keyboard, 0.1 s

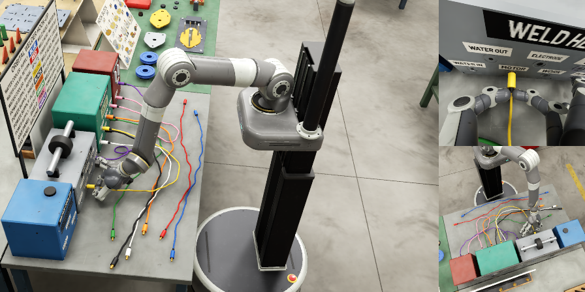R -346 1455 1301, -64 75 15, 7 -14 99, 1, tips 0 -14 158, 30 118 162, 0 10 160, -30 115 165. Base. Camera 1490, 6 67 74, 100 -9 0

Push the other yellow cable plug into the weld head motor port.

> a3 x1 index 0 -1 1 middle 0 -2 -1
